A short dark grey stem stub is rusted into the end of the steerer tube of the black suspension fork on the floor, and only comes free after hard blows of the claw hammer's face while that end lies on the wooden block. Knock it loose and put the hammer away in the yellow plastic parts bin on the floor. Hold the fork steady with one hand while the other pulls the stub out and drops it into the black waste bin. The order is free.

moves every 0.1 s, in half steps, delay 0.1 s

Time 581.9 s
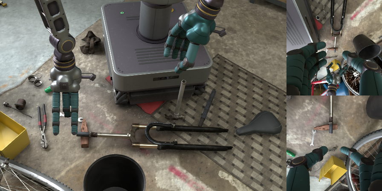C550 R437783467498599486506487401046t500461732i537661710m500535734r463664707e428587490 L551718483472596495509497400059t500545732i537458735m500458735r463458735e579523496

Lt500507503i500487503m500493502r500487503
Lt500527507i500452505m500471506r500458507
Lt500556505i500418496m500448504r500419496
Lt500564499i500406479m500444499r500405478
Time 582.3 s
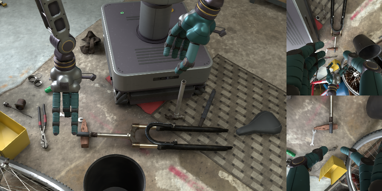C550 R437783467498599487506487401046t500461732i537661710m500535734r463664707e428587490 L551718483472596495509497400074t500552735i537443739m500449738r463444739e579523496

Lt500550494i500425469m500452494r500422468
Lt500528493i500458475
Lt500509497i500480485r500479484
Lt500505498i500491493
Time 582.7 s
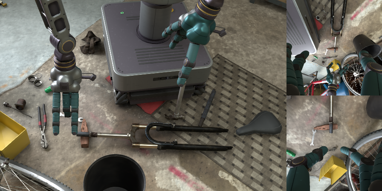C550 R437783467498599487506487401046t500461732i537661710m500535734r463664707e429587490 L551718484472596495509497400198t500614734i537344714m500387736r463344714e579523496

Lt500504498
Rm500501500 Lt500504499
Rt500490504i500499500m500510503r500495505
Rt500468508i500488509m500527505r500481515
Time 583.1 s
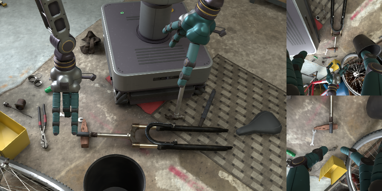C550 R437783467498599487506487401046t500461732i537661710m500535734r463664707e429587490 L551718483472596495509497400202t500618732i537337708m500384735r463336706e579523496

Rt500438505i500477516m500557505r500470521 Li500498498
Rt500434499i500471517m500556502r500461522
Rt500448493i500480509m500546496r500475513
Rt500471493i500489504m500528494r500481508 Li500497497
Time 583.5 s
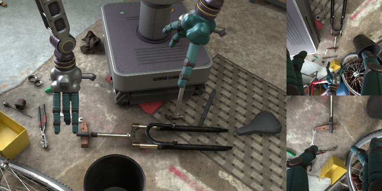C550 R437783467498599487506487401147t500411739i537634729m500586741r463636727e429587490 L551718483472596495509497400202t500620732i537338709m500384735r463336706e579523496

Rt500490497i500494501m500519495
Rt500495498i500493502
Rt500495499
Rt500504499i500493501m500497500r500496500 L501498503498502499500t500496500i500497497m500503500
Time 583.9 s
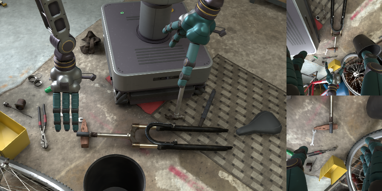C550 R437783467498599487506487401202t500385733i537620734m500616735r463617735e429587490 L551718483472596495509497400202t500620732i537339709m500384735r463336706e579523496

Rt500511499i500490500m500490500r500491500 L502500505496510500500t500491500m500508500
Rt500510499i500489500m500489500r500489500 L503502508494518500500t500488500i500497497m500511500
Rt500508499i500489500m500490500r500489500 L509504510492528499500t500490499m500510499
Rt500506499i500489499m500490499r500489499 L509504510490534498500t500492499m500510499
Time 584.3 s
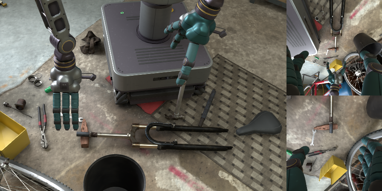C550 R437783468498599487506487401187t500392732i537608735m500607735r463608735e428587490 L552719484472596494502495400191t500611733i537340710m500392735r463336706e576524496

Rt500506500i500489500m500489500r500489500 L512506513488538497500t500493499m500510499
Rt500506500i500489500m500490500r500489500 L509506515488538497500t500494500m500512500
Rt500507500i500488500m500489500r500488500 L509508515488536497500t500493500m500512500
Rt500507500i500489500m500489500r500489500 L510506513488536497500t500492500m500513500
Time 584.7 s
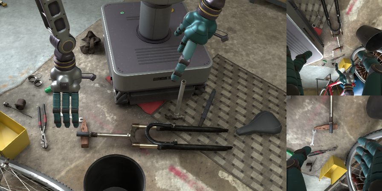C550 R437783467498599487506487401168t500399732i537594735m500595735r463595735e429587490 L553720486472596494476487404169t500602732i537340710m500405734r463336706e568526497

Rt500508500i500489500m500489500r500489500 L512508513488538497500t500492500m500512500
Rt500508500i500488500m500489500r500488500 L511506511488538497500t500492500m500512500
Rt500509500i500488500m500489500r500488500 L510508513488536497500t500492500m500513500
Rt500510500i500488500m500489500r500488500 L508506512488536497500t500491500m500513500
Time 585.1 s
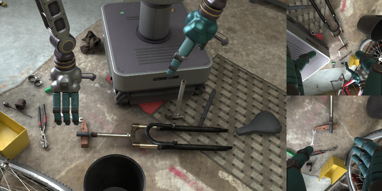C550 R437783467498599487506487401146t500407732i537580735m500581735r463581735e429587490 L556722489471596494450480415145t500593732i537340710m500420734r463336706e559529497

Rt500510500i500488500m500488500r500488500 L511506515488538497500t500490500m500512500e459526505
Rt500511500i500488500m500488500r500488500 L510506513488538497500t500490500m500512500e464526505
Rt500511500i500488500m500488500r500488500 L512506513490536498500t500490500m500512500e468528504
Rt500511500i500488500m500488500r500488500 L510506513490536498500t500490500m500512500
